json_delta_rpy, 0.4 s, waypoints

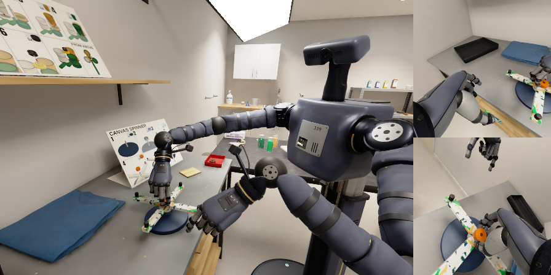R 652 -80 89, 0 -1 -100, 20 98 -1, 25, tips 16 27 124, 24 66 125, 6 67 125, -10 40 63, -21 39 57. L 569 142 152, 17 -47 -87, -94 -34 0, 55, tips 15 1 125, 15 -94 125, 6 -44 74, -10 -40 66, -22 -39 60. Camera 694 555 512, -28 -92 -28, -96 28 2

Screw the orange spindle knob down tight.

{"right": {"position": {"x": 0.2, "y": 0.2, "z": 0.4}, "rotation": {"roll": 0.5, "pitch": -0.4, "yaw": -35.5}, "grip": 0.10, "thumb": {"thumb_x": 1.1, "thumb_y": 18.3, "thumb_z": -5.4}, "index": {"index_x": -2.0, "index_y": -10.2, "index_z": -2.9}, "middle": {"middle_x": 0.0, "middle_y": -11.7, "middle_z": -3.8}, "ring": {"ring_x": 0.0, "ring_y": 0.0, "ring_z": -3.5}, "little": {"little_x": 0.9, "little_y": 0.5, "little_z": -2.8}}, "left": {"position": {"x": 0.2, "y": -0.2, "z": 0.1}, "rotation": {"roll": 0.0, "pitch": 0.0, "yaw": -0.3}, "thumb": {"thumb_x": 0.1, "thumb_y": 0.3, "thumb_z": -0.1}, "index": {"index_x": 0.0, "index_y": -0.2, "index_z": 0.0}, "middle": {"middle_x": 0.0, "middle_y": 0.3, "middle_z": -0.1}, "ring": {"ring_x": 0.0, "ring_y": 0.0, "ring_z": 0.1}, "little": {"little_x": 0.2, "little_y": 0.0, "little_z": 0.0}}}
